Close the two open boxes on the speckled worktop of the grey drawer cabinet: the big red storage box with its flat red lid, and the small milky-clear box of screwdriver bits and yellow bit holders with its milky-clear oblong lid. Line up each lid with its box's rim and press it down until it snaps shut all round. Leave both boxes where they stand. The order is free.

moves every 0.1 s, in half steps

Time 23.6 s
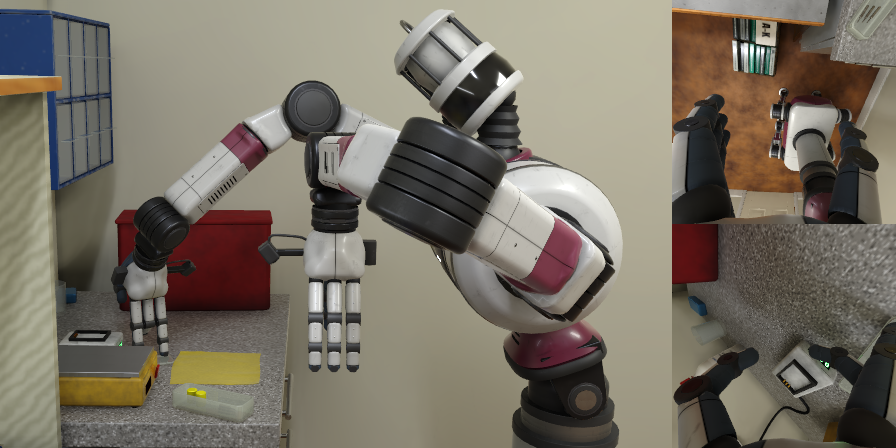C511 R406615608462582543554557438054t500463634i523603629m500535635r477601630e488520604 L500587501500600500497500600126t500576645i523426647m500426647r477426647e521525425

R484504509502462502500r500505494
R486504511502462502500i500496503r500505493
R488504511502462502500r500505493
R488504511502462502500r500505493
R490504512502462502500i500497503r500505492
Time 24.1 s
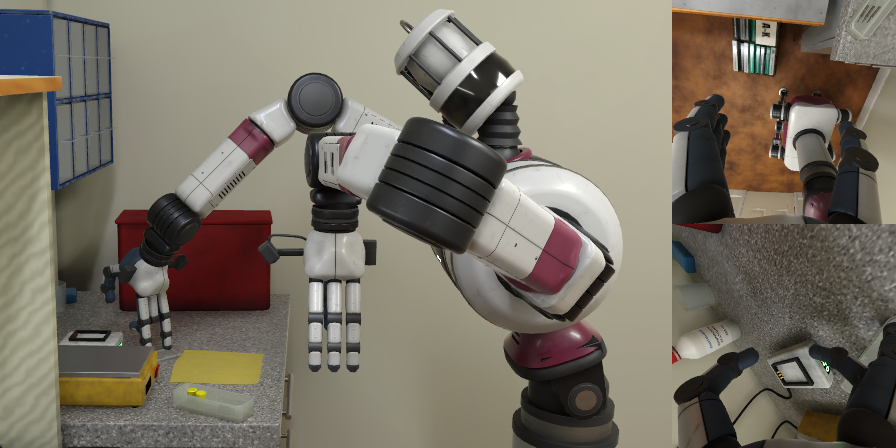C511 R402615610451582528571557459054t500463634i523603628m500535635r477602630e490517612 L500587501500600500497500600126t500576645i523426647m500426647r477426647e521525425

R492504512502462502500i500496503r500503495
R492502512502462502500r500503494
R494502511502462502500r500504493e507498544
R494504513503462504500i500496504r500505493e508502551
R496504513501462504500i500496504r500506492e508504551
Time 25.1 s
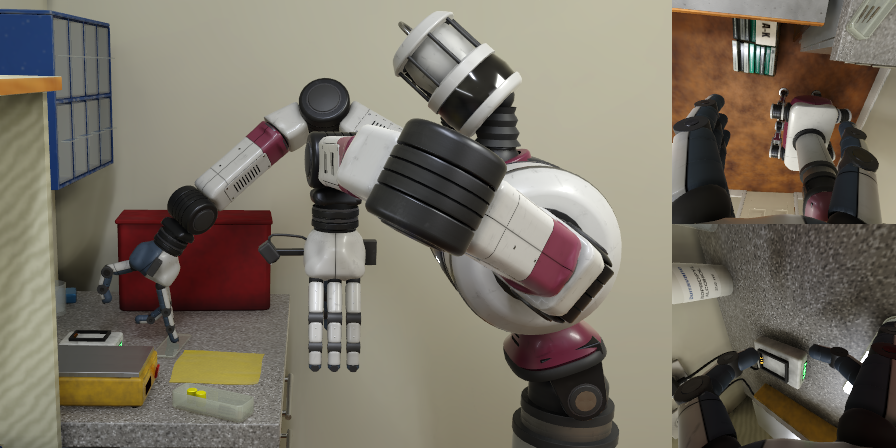C511 R402615615444583494582556510054t500463634i523601630m500535635r477608624e495521642 L500587501500600500497500600126t500576645i523426647m500426647r477426647e521526425

R502478510500484502500i500501499r500499500
R506474499501496496500i500499500r500495505
R519484494501506485500i500501499r500494506
R529502492503510475500i500503497
R535514491504512469500i500503498
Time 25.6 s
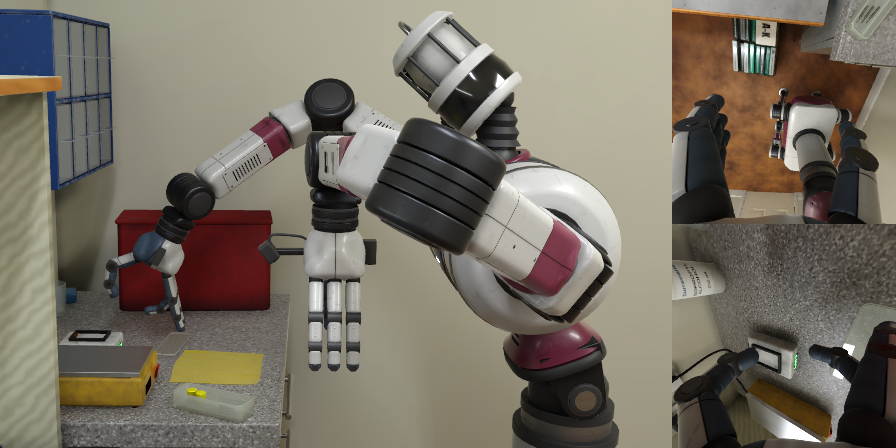C511 R407612615455589494588545512054t500463634i523600632m500535635r477600631e497521646 L500587501500600500497500600126t500576645i523426647m500426647r477426647e521526425

R537518491504514467500i500504496r500502498
R539518490503514465500i500503497
R539518490501514465500i500502498
R539520490501514465500
R535518491500512467500
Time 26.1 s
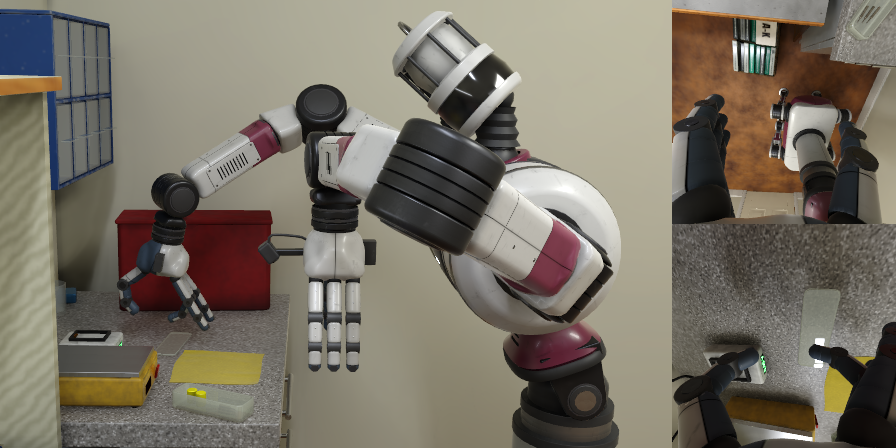C511 R418617612484599500599516500054t500463634i523603629m500535635r477600632e493524641 L500587501500600500497500600126t500576645i523426647m500426647r477426647e521526425

R531516492499510472500
R524512495500508478500
R518510497501506484500
R509506496500504490500
R504504499
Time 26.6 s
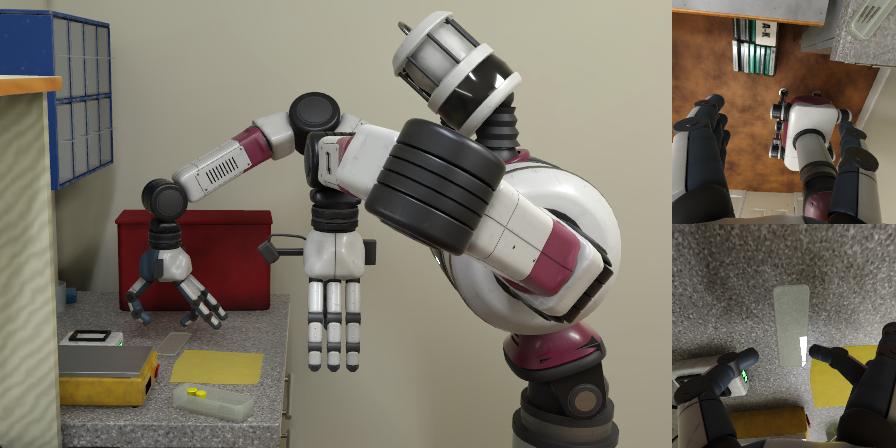C511 R423619611500600500600500494054t500463634i523603629m500535635r477600632e490528638 L500587501500600500497500600126t500576645i523426647m500426647r477426647e521526425

hold
hold
hold
R509514506500502500500
R518528511500504500500
R516538509
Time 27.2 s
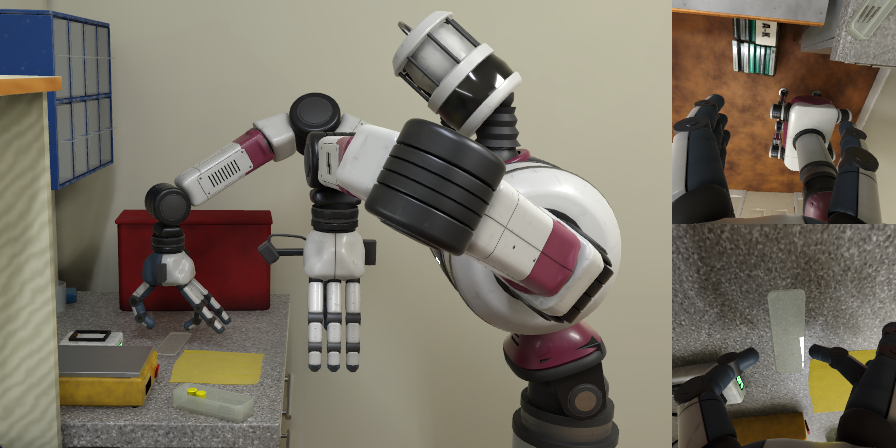C511 R425622613500600500600500493054t500463634i523603629m500535635r477600632e490528640 L500587501500600500497500600126t500576645i523426647m500426647r477426647e521526425

R507540503
R502538502500502500500
R500530502
R500516500
hold
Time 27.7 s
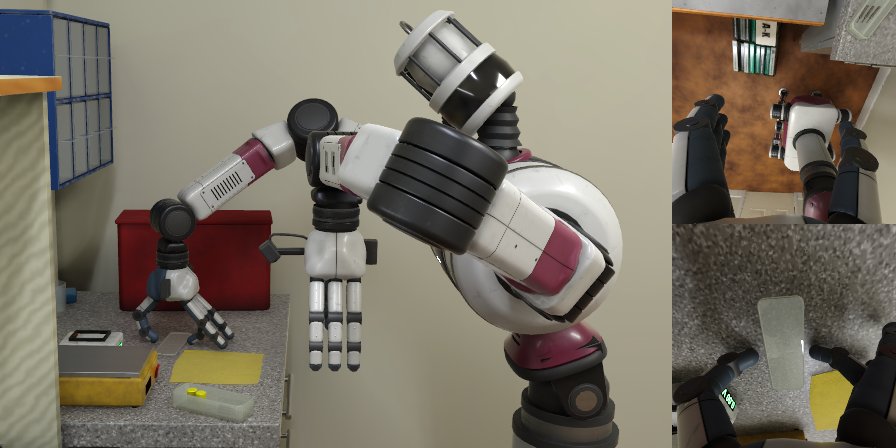C511 R426629613499600500600501492054t500463633i523603629m500535634r477600632e489531640 L500587501500600500497500600126t500576645i523426647m500426647r477426647e521526425

Rm500501501
hold
hold
Rt500509497m500491497
Rt500513497m500487497
hold
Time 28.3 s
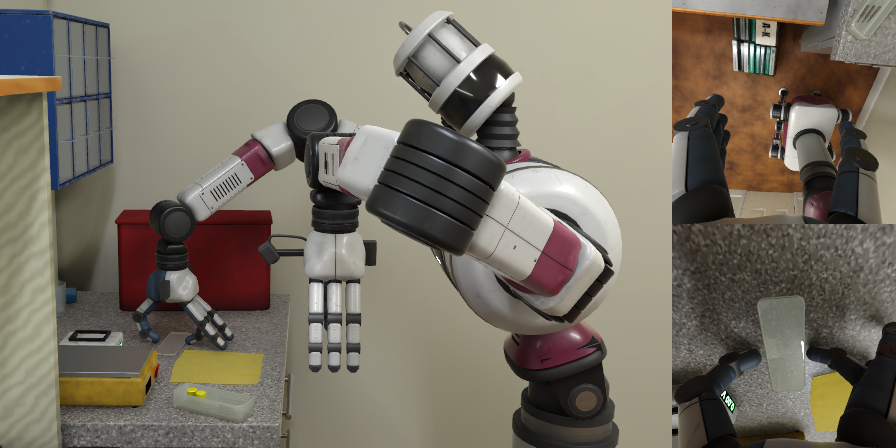C511 R426630613500600500600500492043t500469630i523603629m500529631r477600632e489531640 L500587501500600500497500600126t500576645i523426647m500426647r477426647e521526425

Rm500494499
Rt500494502m500498499
Rt500496502i500496504m500494498r500500499
Ri500494505r500497503
Rt500501499i500494505m500492498r500495504
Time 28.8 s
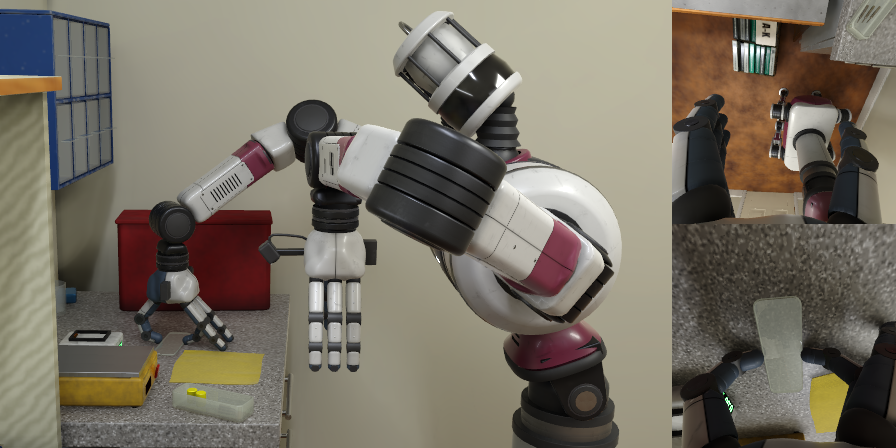C511 R426630613500600500600500492038t500469630i523601630m500525630r477599632e489531640 L500587501500600500497500600126t500576645i523426647m500426647r477426647e521526425

Rt500503498i500494505r500495504
Ri500494505m500494499r500494505
Rt500504498
hold
Ri500497502r500497502
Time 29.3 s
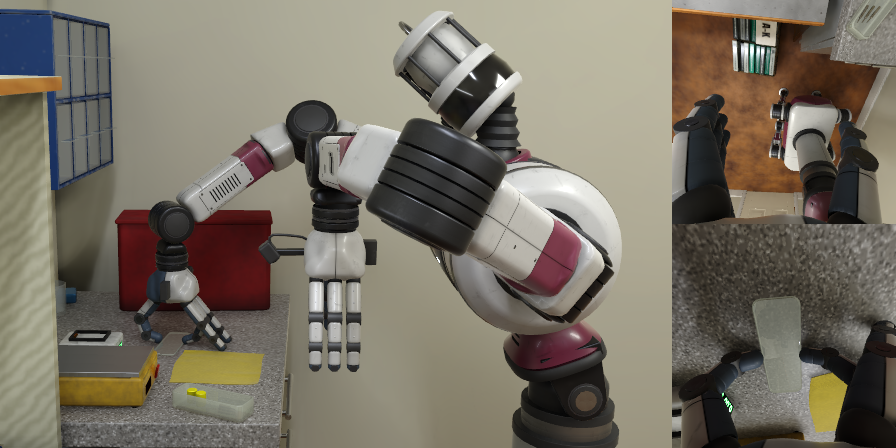C511 R426630613501600500600499492037t500469629i523597634m500524630r477597634e489532640 L500587501500600500497500600126t500576645i523426647m500426647r477426647e521526425

R498502500i500498501r500498501
R498498500i500499501r500499500
R498492502
R498480502t500504499m500493498
R498470500t500506498m500491497r500502499
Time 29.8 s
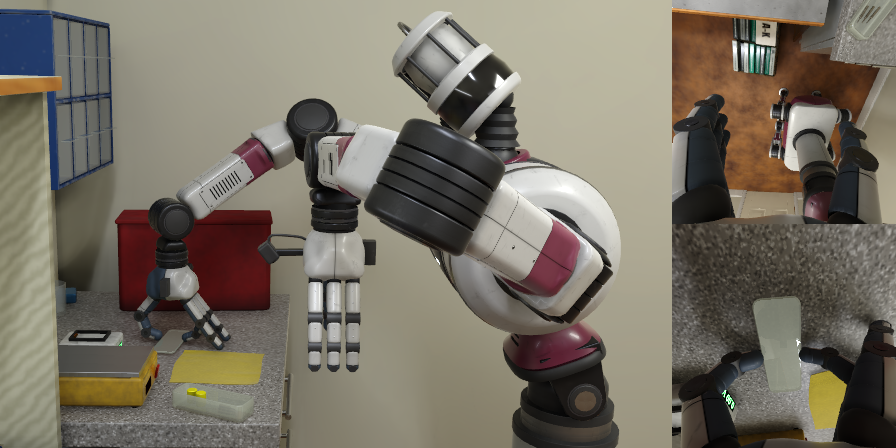C511 R426628613501600500600499492037t500469629i523595636m500524631r477592637e490530640 L500587501500600500497500600126t500576645i523426647m500426647r477426647e521526425

R500462500
R500458500t500507498i500498501m500489496r500502499
R500464500
R500474500t500508497i500498502m500487495r500498502
R500486500t500509497i500494504m500487494r500498501
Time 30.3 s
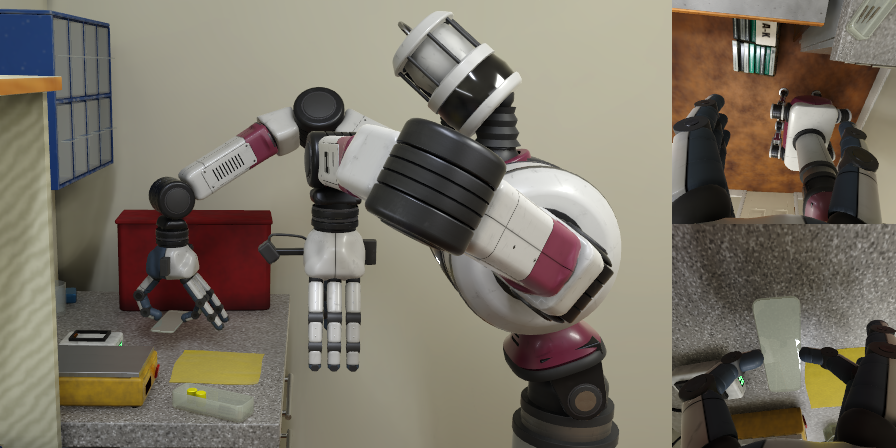C511 R426618613500600500600500492037t500469629i523593637m500523631r477592638e492525641 L500587501500600500497500600126t500576645i523426647m500426647r477426647e521526425

Ri500493504m500486494r500498501
Rt500510496m500485493r500497502
Ri500495503r500494504
Ri500494503
hold
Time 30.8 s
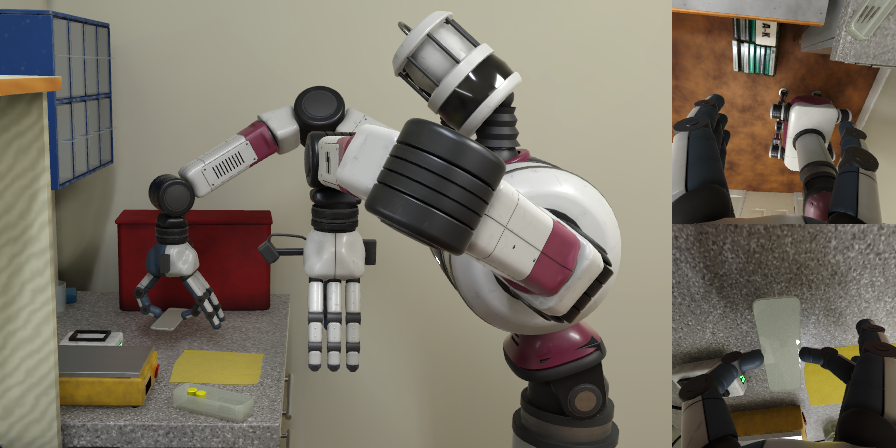C511 R426617613500600500600500492037t500469629i523584642m500523631r477586641e492525641 L500587501500600500497500600126t500576645i523426647m500426647r477426647e521526425

R500502498
Ri500496502
R500502498
hold
hold
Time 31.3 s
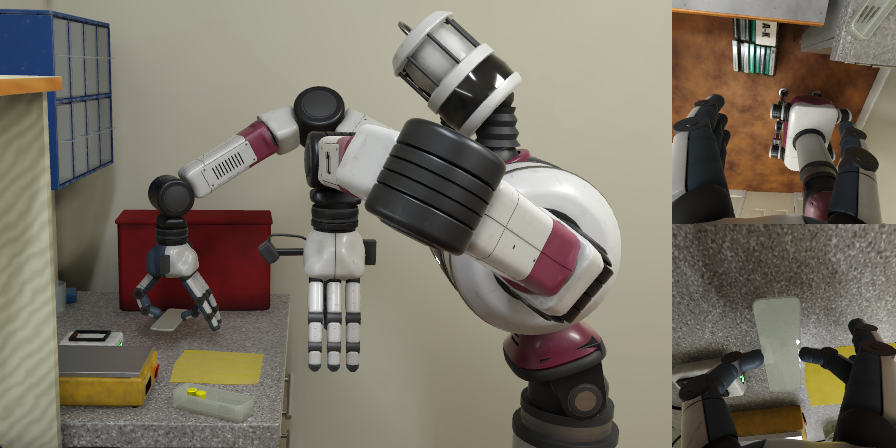C511 R426618613500600500600500492037t500469629i523578645m500523631r477585642e492525640 L500587501500600500497500600126t500576645i523426647m500426647r477426647e521526425

R502494498500492500500
R504488491500484500500
R511484473500476500500
R518486456500470500500e504494499
R523490440500466500500e500492490
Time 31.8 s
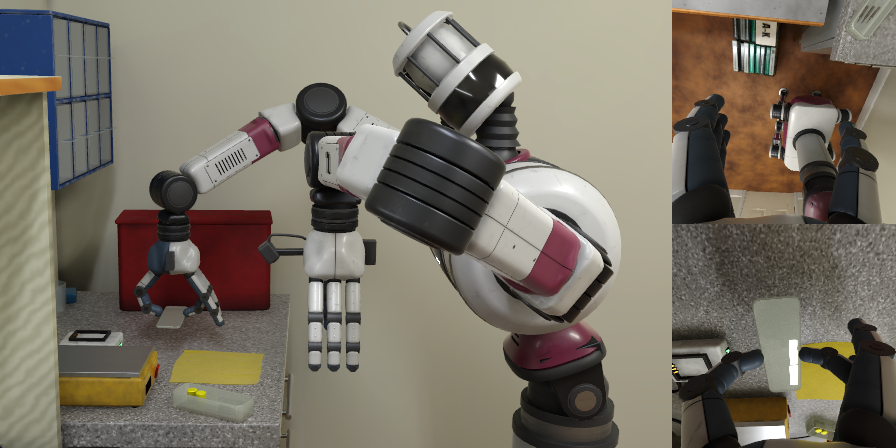C511 R428615608500600500600500508037t500469629i523578645m500523631r477585642e493523640 L500587501500600500497500600126t500576645i523426647m500426647r477426647e521526425

R529494429500466500500
R532498416500466500500
R536498411498466500500
R538500411498466498500
R536500411500466498500
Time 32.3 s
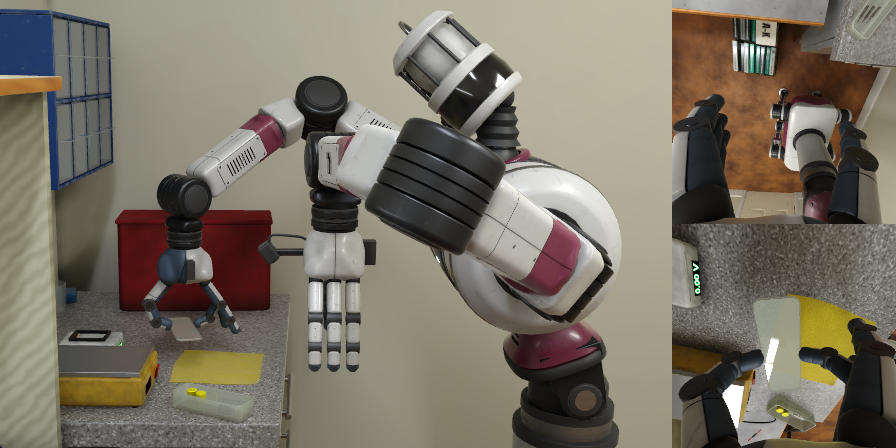C511 R436614589499600500593501536037t500469629i523578645m500523631r477585642e492520632 L500587501500600500497500600126t500576645i523426647m500426647r477426647e521526425

R535500409500464500500
R535500409500464500500
R536498411500466500500
R538500411500466500500
R536502411498466500500
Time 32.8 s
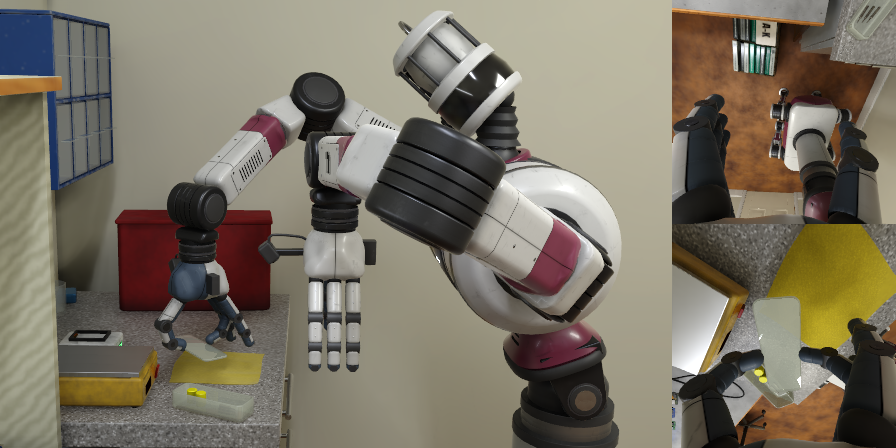C511 R446614565499600501577500564037t500469629i523578645m500523631r477585642e489518618 L500587501500600500497500600126t500576645i523426647m500426647r477426647e521526425

R534504414498466498500
R531508420500466498500
R529512429500466500500
R522516445498468500500e489522467
R515522462498472500500e482540491
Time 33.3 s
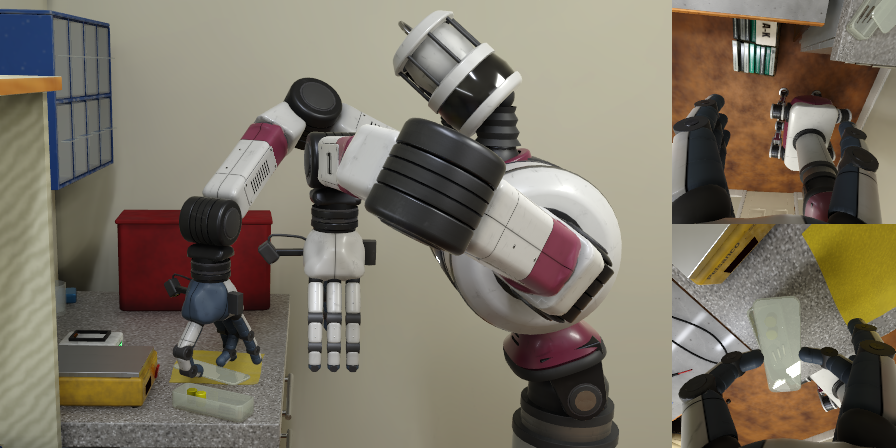C511 R455616543500600500551500586037t500469629i523578645m500523631r477585642e487521606 L500587501500600500497500600126t500576645i523426647m500426647r477426647e521525425

R508522480500480500500e478550511
R503520493500488500500e481546518
R498512500498494500500e489528514
hold
R502500500
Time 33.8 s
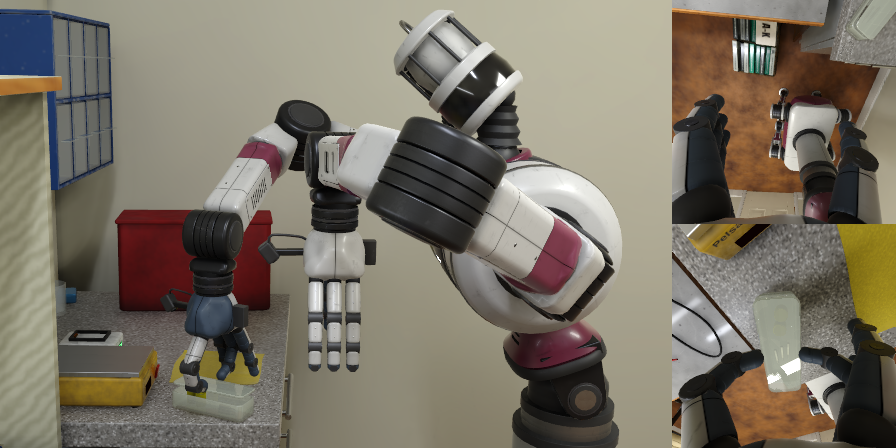C511 R456620540500600500541500591037t500469629i523578645m500523631r477585642e483530608 L500587501500600500497500600126t500576645i523426647m500426647r477426647e521525425

hold
hold
R498504500502500500500
R498508500e495512497
R498512500
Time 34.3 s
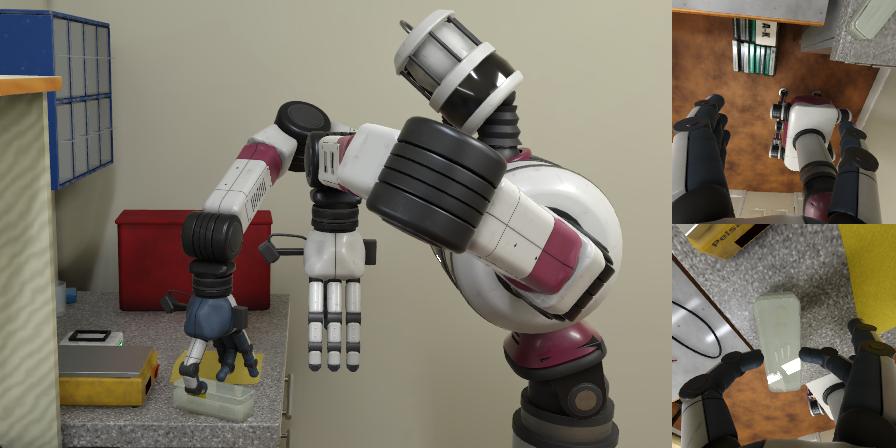C511 R455621540500600500541500591037t500469629i523578645m500523631r477585642e483531608 L500587501500600500497500600126t500576645i523426647m500426647r477426647e521525425

R498510500
R498508500
R500508500
Rt500509497
hold
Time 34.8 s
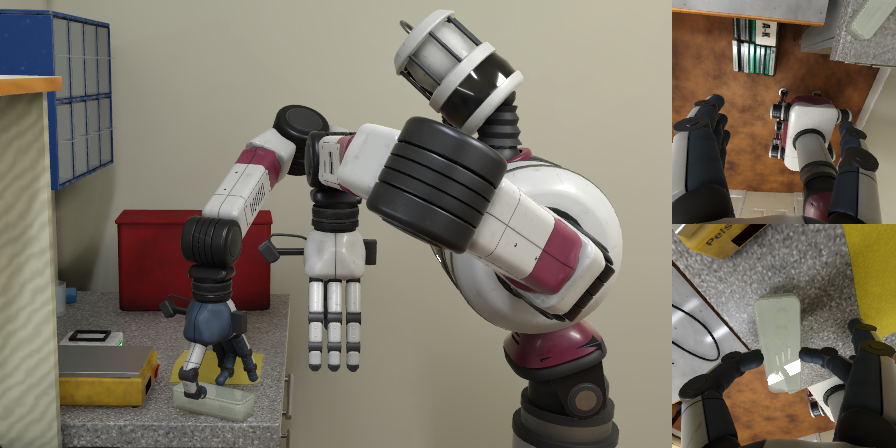C511 R455622540500600500541500591037t500469629i523578645m500523631r477585642e483532607 L500587501500600500497500600126t500576645i523426647m500426647r477426647e521525425

hold
R500510500t500511496i500501499m500482491r500501499
R500516500t500517493m500475486
R500522500t500518493m500474485r500500499
R500528500m500473485r500498501
R500530500t500517493i500499500r500496502
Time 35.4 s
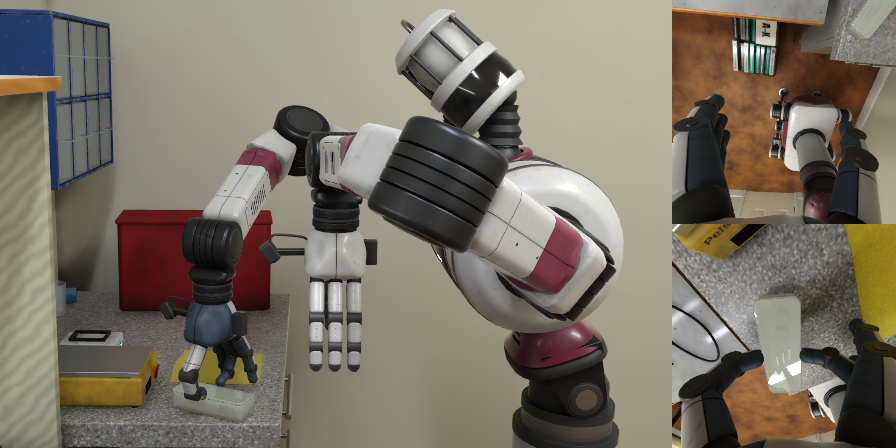C511 R455623540499600500541500591037t500469629i523579644m500524630r477584642e483533607 L500587501500600500497500600126t500576645i523426647m500426647r477426647e521525425

R500532500r500495503
R500532500
hold
R500520502
R500512502
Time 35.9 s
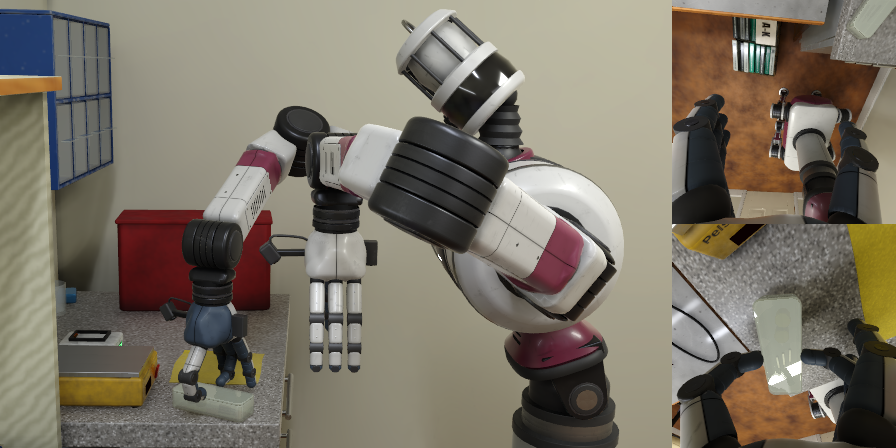C511 R455624540499600500541501591038t500469627i523577645m500525628r477580645e483533607 L500587501500600500497500600126t500576645i523426647m500426647r477426647e521526425

R500504500
R500496500
R500492500
R500490500
R500492500t500519491r500501499
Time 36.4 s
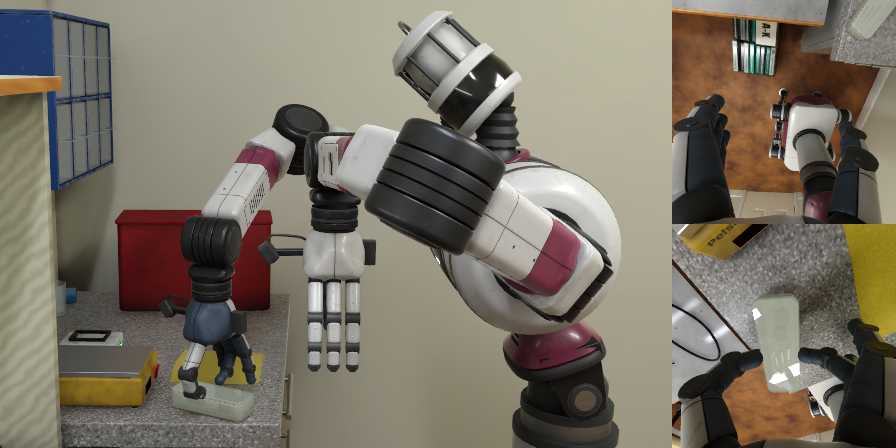C511 R455622540500600500541500591037t500468630i523577645m500522630r477580645e483532607 L500587501500600500497500600126t500576645i523426647m500426647r477426647e521526425

hold
hold
Rr500498501
hold
R500504500
R500510500
